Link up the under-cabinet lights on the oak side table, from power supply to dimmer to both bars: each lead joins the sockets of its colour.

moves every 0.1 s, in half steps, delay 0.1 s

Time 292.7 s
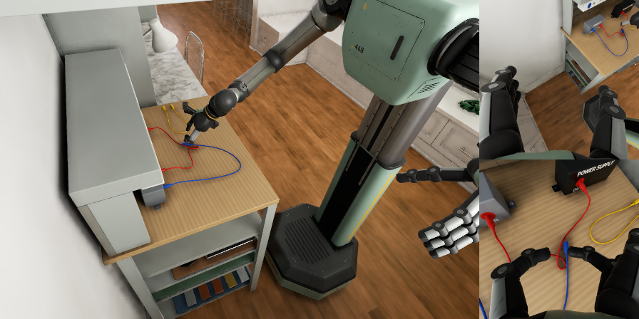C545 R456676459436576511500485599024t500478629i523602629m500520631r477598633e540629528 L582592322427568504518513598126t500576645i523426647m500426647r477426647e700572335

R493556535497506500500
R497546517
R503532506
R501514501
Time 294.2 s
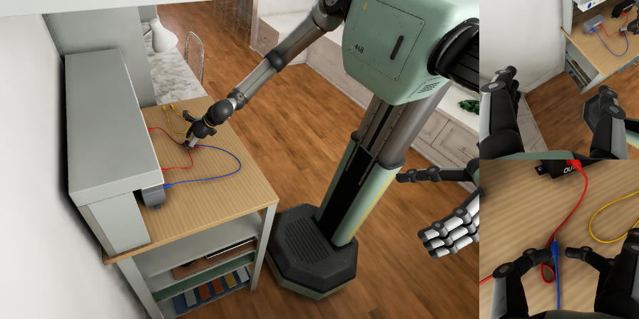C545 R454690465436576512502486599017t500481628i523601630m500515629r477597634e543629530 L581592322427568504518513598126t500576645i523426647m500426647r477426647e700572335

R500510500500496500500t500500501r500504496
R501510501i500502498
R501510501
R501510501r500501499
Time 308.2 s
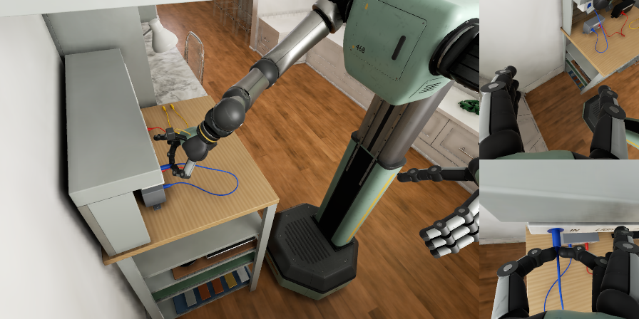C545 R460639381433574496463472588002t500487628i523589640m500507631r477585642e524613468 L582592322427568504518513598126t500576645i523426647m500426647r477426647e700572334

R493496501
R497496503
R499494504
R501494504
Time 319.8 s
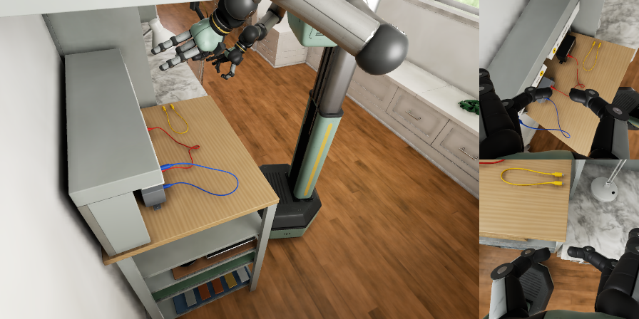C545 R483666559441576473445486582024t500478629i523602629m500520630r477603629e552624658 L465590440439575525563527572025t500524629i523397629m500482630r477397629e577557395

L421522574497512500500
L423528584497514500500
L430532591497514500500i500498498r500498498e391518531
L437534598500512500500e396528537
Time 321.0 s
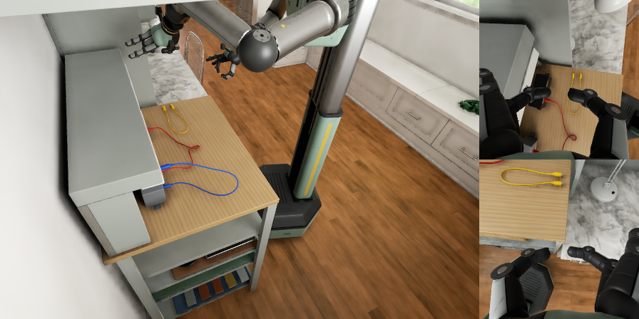C545 R482666560441576473445486582024t500478629i523602629m500520630r477603629e552624658 L429615503452577543582521553024t500522629i523399631m500480630r477399631e516572420

L498532583506506497500e464536555
L503528575506506497500e471530548
L505522565506504497500e475524544
L506518555504504496500e481522538
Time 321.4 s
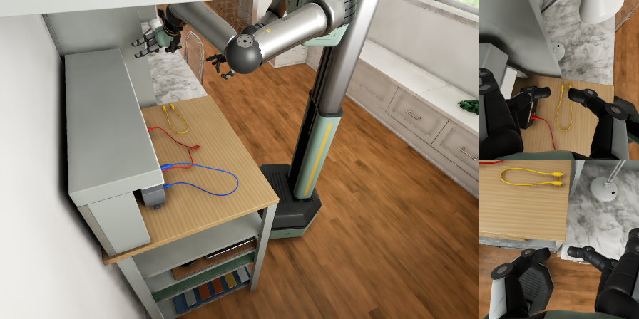C545 R482666560441576473445486582024t500478629i523602629m500520630r477603629e552624658 L428622521457576548585517550024t500522629i523399631m500480630r477399631e508580432

L505514542e485520534
L505510531501502499500
L505506520
hold
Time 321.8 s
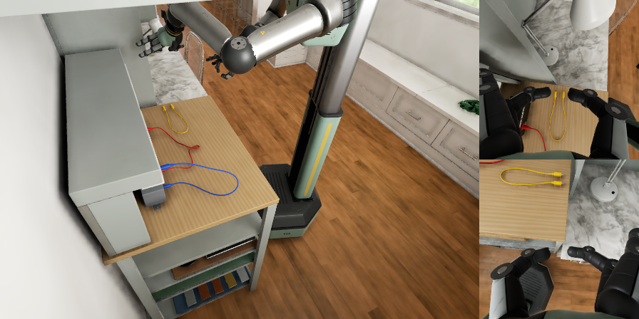C545 R482666560441576473445486582024t500478629i523602629m500520630r477603629e552623658 L428625530459576550586514549024t500522629i523399631m500480630r477399631e504584439

L503498500
hold
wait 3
L504496499
L506496497
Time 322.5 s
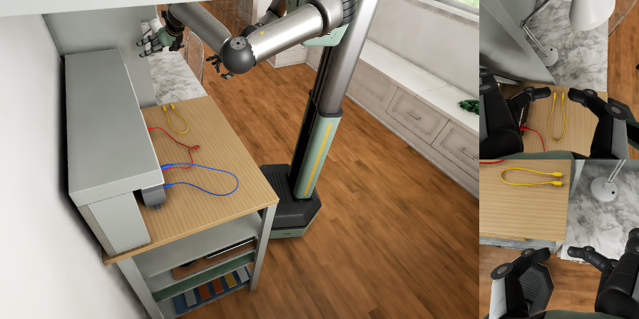C545 R482666560441576473445486582024t500478629i523602629m500520630r477603629e552623658 L428626531459576550586514549024t500522629i523399631m500480630r477399631e504584439

hold
hold
L503502500
L504518501
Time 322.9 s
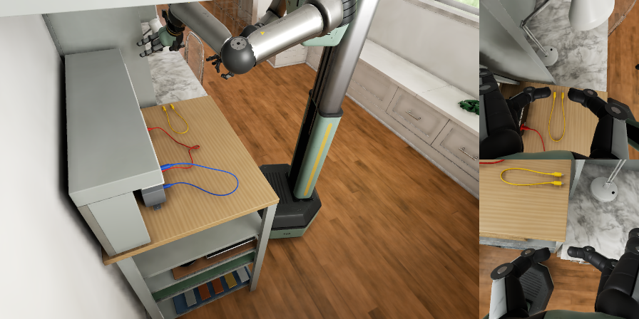C545 R482666560441576473445486582024t500478629i523602629m500520630r477603629e552623658 L429625530459576550586514549024t500522629i523399631m500480630r477399631e504584439

L507538501
L507560501
L507576501
L506590500501500501500
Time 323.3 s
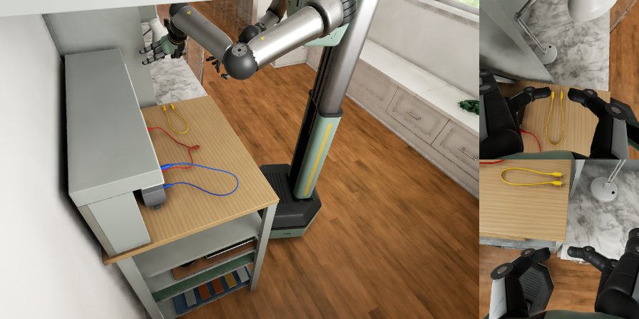C545 R482666560441576473445486582024t500478629i523602629m500520630r477603629e552623658 L430636531459576550586514549024t500522629i523399631m500480630r477399631e506589439

L501598499
L499602496e517540506
L496602496
L493600496
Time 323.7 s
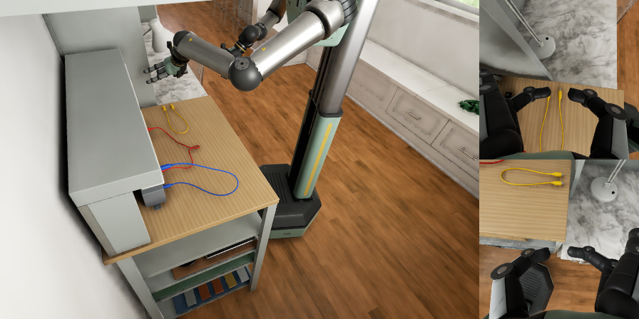C545 R482666560441576473445486582024t500478629i523602629m500520630r477603629e552624658 L429657531459576551586514548024t500522629i523399631m500480630r477399631e510599440

L494596497
L497586497
L499570496
L500550497
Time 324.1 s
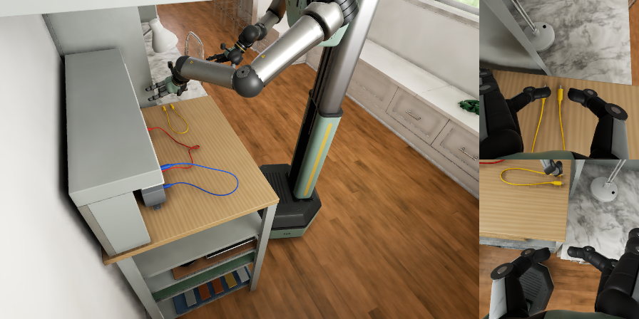C545 R482666560441576473445486582024t500478629i523602629m500520630r477603629e552624658 L428678530459576551586514548024t500522629i523399631m500480630r477399631e513607445

L501532499e498506513
L503516500
L501504499
hold
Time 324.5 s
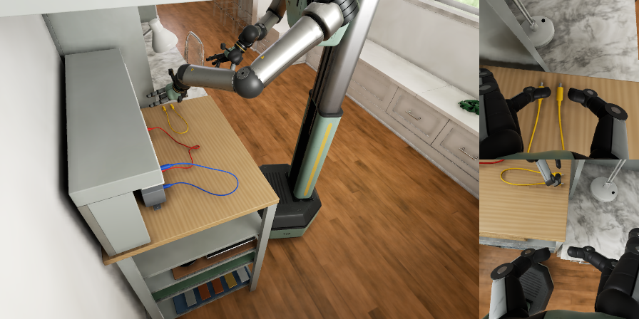C545 R482666560441576473445486582024t500478629i523602629m500520630r477603629e552623658 L427684530459576551586514549024t500522629i523399631m500480630r477399631e513609447

hold
Lt500498500i500498498m500501500r500498498
L501502499t500499500m500502500
L501508499t500495498i500501500m500508497r500501500
L501510499t500498500i500498498m500502500r500498498
L500510497t500496499i500499499m500505498r500499499
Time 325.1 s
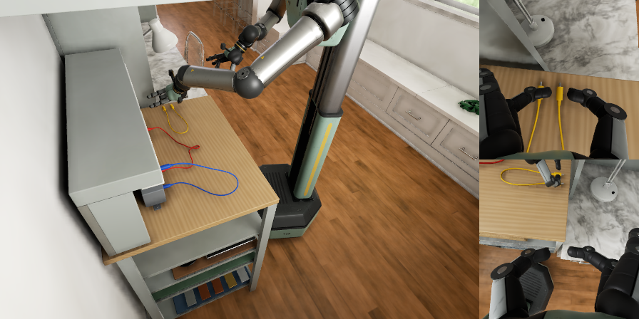C545 R482666560441576473445486582024t500478629i523602629m500520630r477603629e552623658 L427685530459576551586514549020t500521628i523400632m500483630r477400632e513610447

L500508497t500500501m500498502
L503508497i500496496r500496496
L503508497
L500510497
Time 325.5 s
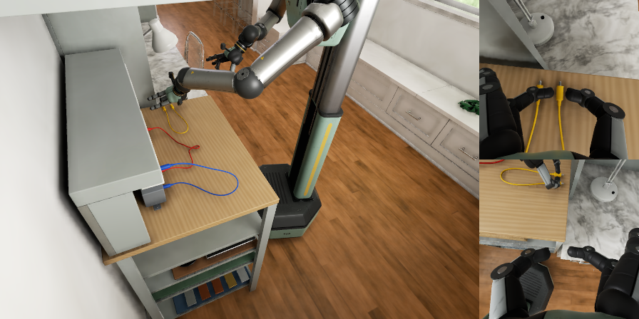C545 R482666560441576473445486582024t500478629i523602629m500520630r477603629e552623658 L427688530459576551586514549017t500519629i523401633m500484630r477401633e513611448

L500510497i500498498m500499500r500498498
L501510499
L503510500
L501510499i500498498r500498498
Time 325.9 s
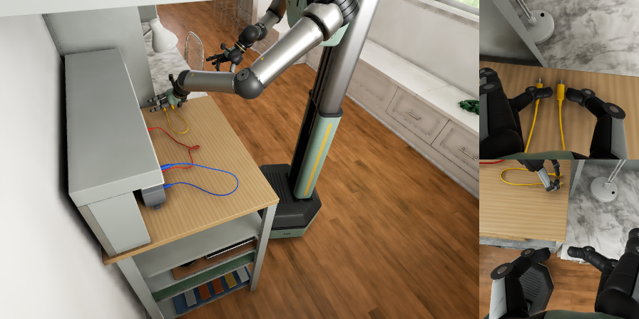C545 R482666560441576473445486582024t500478629i523602629m500520630r477603629e552623658 L427690529459576551586514549019t500519629i523402634m500483631r477402634e514611449

L500508497
L500508497
L503510497
L504510499
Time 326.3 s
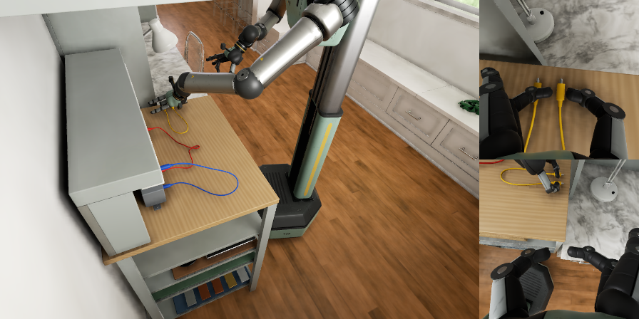C545 R482666560441576473445486582024t500478629i523602629m500520630r477603629e552623658 L427693529459576551586514549019t500519629i523404635m500483631r477404635e514612450

L503508500
L501498499
Lr500495495
hold
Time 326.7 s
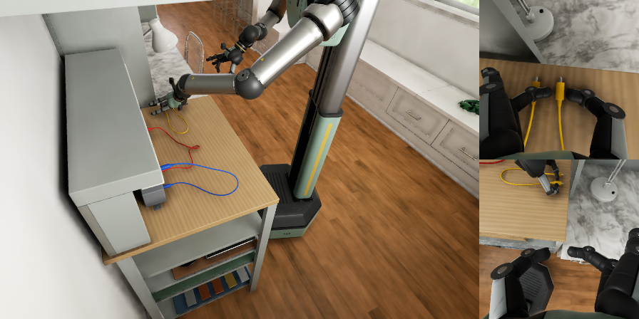C545 R483666560441576473445486582024t500478629i523602629m500520630r477603629e552623658 L427694529459576551586514549018t500519628i523404635m500483631r477404635e514613451

Lr500495496
hold
hold
L503500500r500496496
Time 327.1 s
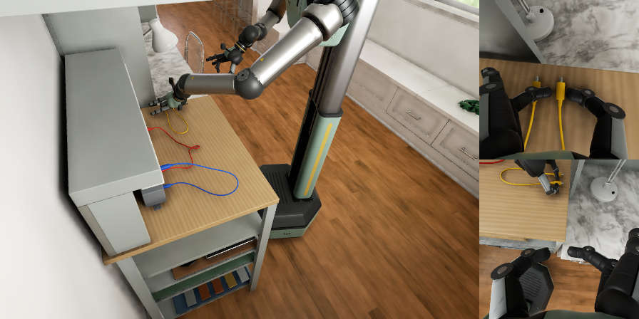C545 R482666560441576473445486582024t500478629i523602629m500520630r477603629e552623658 L427694529459576551586514549019t500519629i523404635m500483631r477402633e514613451

L503502500
hold
Lt500501501
Lr500498498
hold
Lt500499501i500493494m500502500r500496496
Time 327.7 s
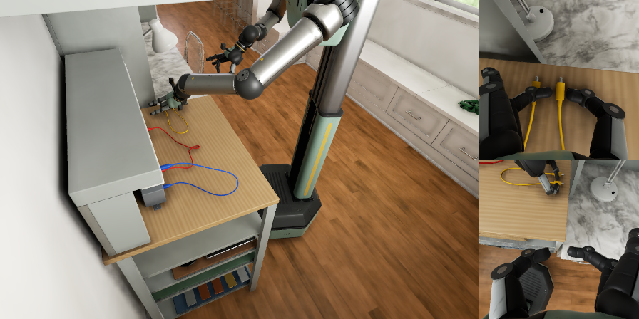C545 R483666560441576473445486582024t500478629i523602629m500520630r477603629e552623658 L427694529459576551586514549018t500519628i523404635m500483631r477402633e514613451

Lt500496501m500505500
Lm500505500
Lt500496501m500505500
Lt500496500m500505500
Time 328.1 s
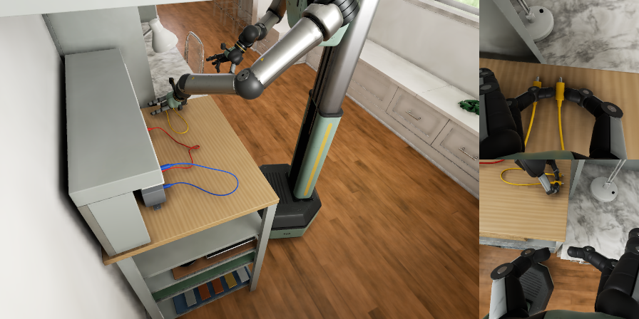C545 R483666560441576473445486582024t500478629i523602629m500520630r477603629e552623658 L427694529459576551586514549011t500516629i523400631m500487631r477402633e514613451

Lm500505500
Lt500498498m500505497
Lt500491493i500501501m500516489r500498498
Lt500485488i500504503m500524480r500501501
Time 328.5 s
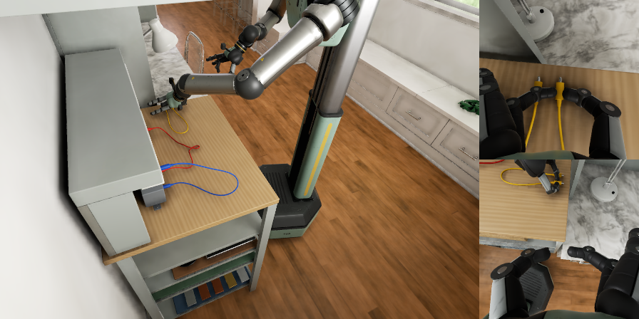C545 R483666560441576473445486582024t500478629i523602629m500520630r477603629e552623658 L427694529459576551586514549007t500514629i523399631m500489631r477402633e514613451

Lt500483487i500507505m500527478r500504503
Lt500481487i500507505m500528477r500505504
Li500507505r500505504
Li500507504r500505504
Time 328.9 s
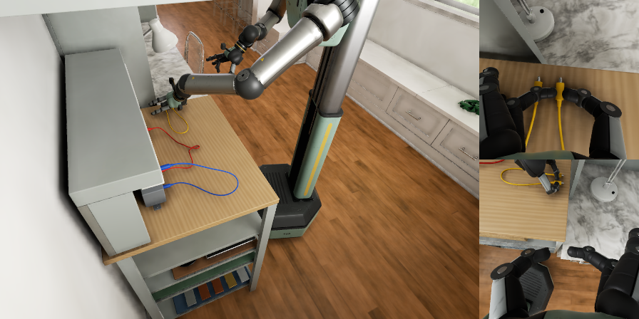C545 R483666560441576473445486582024t500478629i523602629m500520630r477603629e552623658 L427694529459575551586515549007t500514629i523407636m500489630r477406636e514613451

Li500507504m500529477
Li500507504
Li500507504
Li500492495r500494495
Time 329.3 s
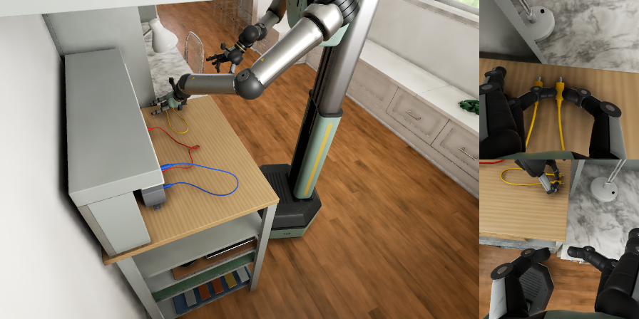C545 R483666560441576473445486582024t500478629i523602629m500520630r477603629e552623658 L426694529458575551586515549006t500514629i523415641m500489631r477408638e514613451

Li500483488r500488490
Li500483488r500487489
Li500488490r500488489
Lr500497498
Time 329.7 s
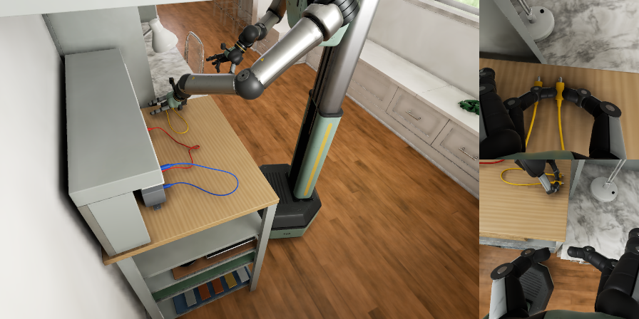C545 R483666560441576473445486582024t500478629i523602629m500520630r477603629e552623658 L427694529458575551586515549006t500514629i523401632m500489631r477398630e514613451

Lr500502502
Lr500504503
hold
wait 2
L503482497501496499500
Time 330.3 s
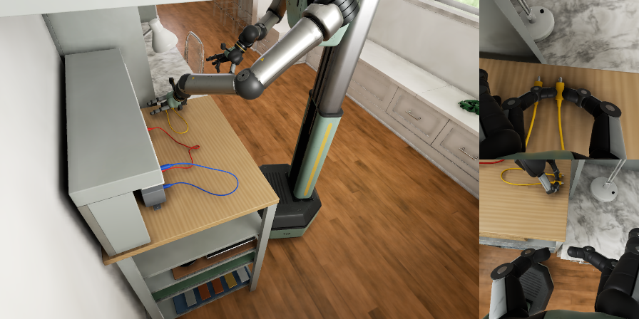C545 R483666560441576473445486582024t500478629i523602629m500520630r477603629e552623658 L427694529458575551586515549006t500514629i523397628m500489631r477400631e514613451

L503462497501492499500
L503442494500482500500
L507434493499470501500
L510432487503460503500e519502471
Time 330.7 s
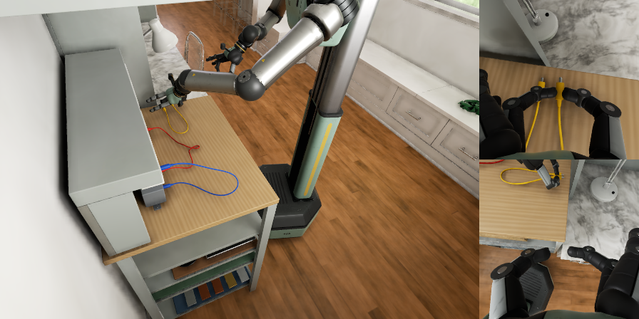C545 R482666560441576473445486582024t500478629i523602629m500520630r477603629e552623658 L427687529455576548582514555006t500514629i523397628m500489631r477400631e515612447

L513434485506454503500e522506473
L513440482507454504500e523510480
L513446482510454504500e531524492
L516452479511454506500e542542503
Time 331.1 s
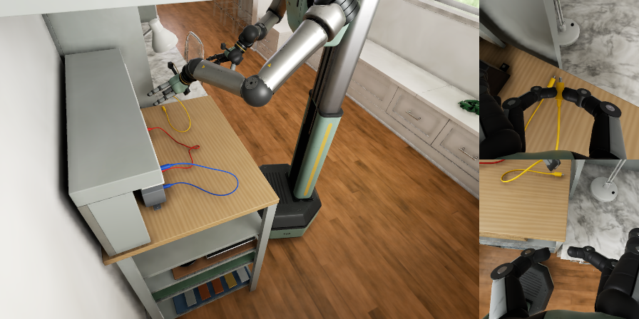C545 R483666560441576473445486582024t500478629i523602629m500520630r477603629e552623658 L428673525440573533560513579006t500514629i523397628m500490631r477400631e520614441

L517454475510452507500e547550510
L516458470508452509500e542544515
L516458468508452509500e534532512
L517460466506454509500e516514504
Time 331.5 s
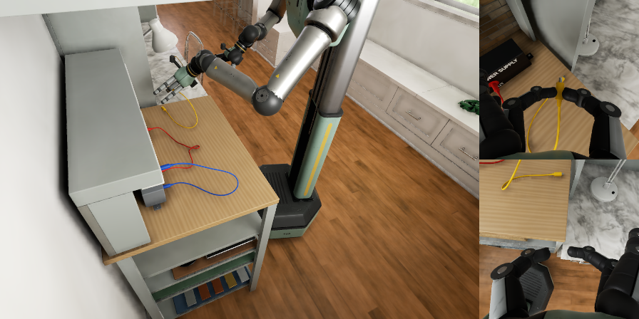C545 R483666560441576473445486582024t500478629i523602629m500520630r477603629e552623658 L431662519428568514527509596006t500514629i523397628m500490631r477400631e530623442

L519464462504454510500e489488494
L519464456503452509500e459458484
L518464452500452506500e439440484
L518464444496452504500e439440489
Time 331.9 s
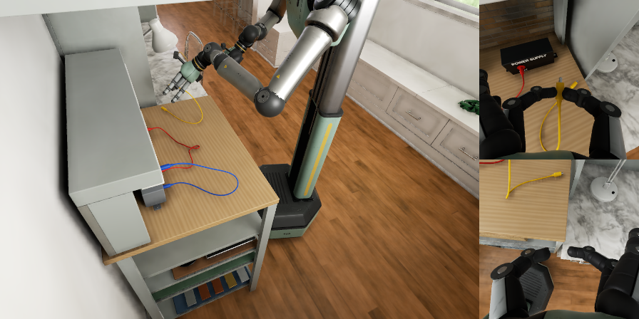C545 R483666560441576473445486582024t500478629i523602629m500520630r477603629e552623658 L435654510424564491492505600006t500514629i523397628m500490631r477400631e529621441

L518466435494456500500e455454494
L516464422493466493500e492482489
L514464411492478486500e521506482
L507468401490488479500
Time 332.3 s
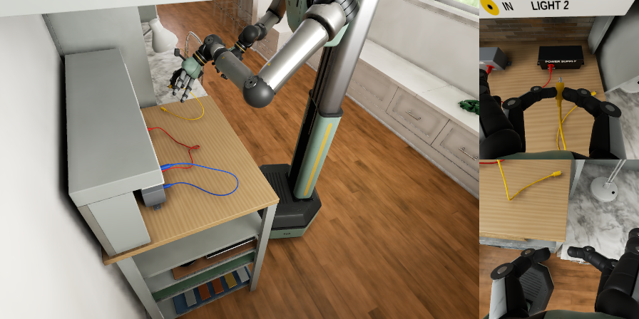C545 R482666560441576473445487582024t500478629i523602629m500520630r477603629e552624658 L439647496431564466462508592006t500514629i523397628m500490631r477400631e521612438

L498474401489494474500
L487478398489496474500
L476480404490496479500
L466484419495498486500
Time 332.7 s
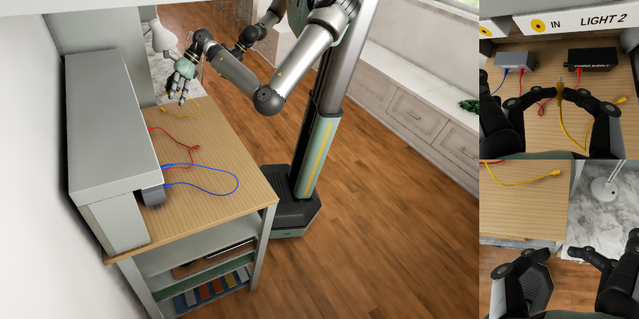C545 R483666559441576473445486582024t500478629i523602629m500520630r477603629e552624658 L438641474446572457459522588006t500514629i523397628m500490631r477400631e530618436

L463488439496498493500
L468490461
L475490477
L487496490
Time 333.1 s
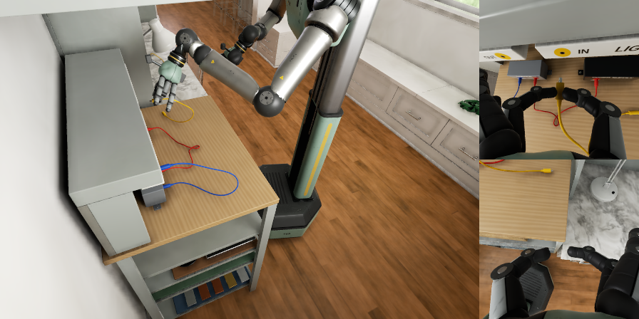C545 R482666560441576473445486582024t500478629i523602629m500520630r477603629e552624658 L431639460452575454459528587006t500514629i523397628m500490631r477400631e529621439

L496496496
hold
hold
hold
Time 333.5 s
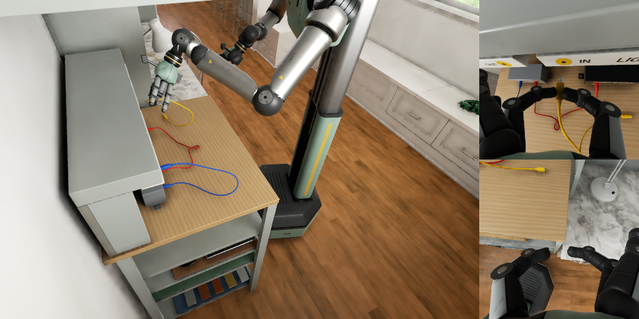C545 R483666560441576473445486582024t500478629i523602629m500520630r477603629e552624658 L429638458452574453459528587006t500514629i523397628m500490631r477400631e529620440

hold
hold
L501500501
hold
hold
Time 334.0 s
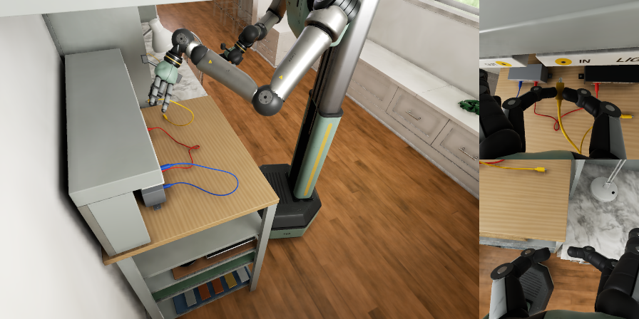C545 R482666560441576473445486582024t500478629i523602629m500520630r477603629e552624658 L428639458452574453459528587006t500514629i523397628m500490631r477400631e529620440

hold
L497496500501500499500
L493494499
L490494498500500497500
